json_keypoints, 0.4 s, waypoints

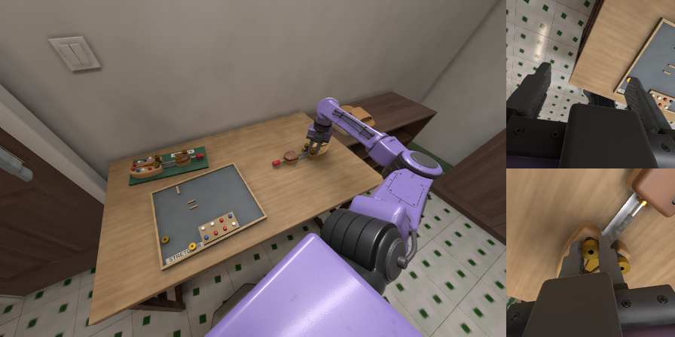R 392 -643 55, 0 0 -100, 87 49 0, 22. L 600 240 316, 0 0 -100, 0 -100 0, 94. Base. Head -39 49. Camera 111 -49 598, 51 -42 -75, -63 -78 0
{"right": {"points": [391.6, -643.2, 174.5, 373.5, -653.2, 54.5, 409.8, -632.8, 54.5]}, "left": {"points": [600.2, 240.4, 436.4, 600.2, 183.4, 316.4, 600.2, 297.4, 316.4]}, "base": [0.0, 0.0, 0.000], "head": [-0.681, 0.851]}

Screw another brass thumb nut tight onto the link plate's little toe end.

{"right": {"points": [391.6, -643.1, 172.3, 383.5, -637.5, 52.3, 400.0, -648.7, 52.3]}, "left": {"points": [600.0, 239.9, 436.2, 600.0, 182.9, 316.3, 600.0, 296.9, 316.2]}, "base": [0.0, 0.1, 0.000], "head": [-0.670, 0.850]}
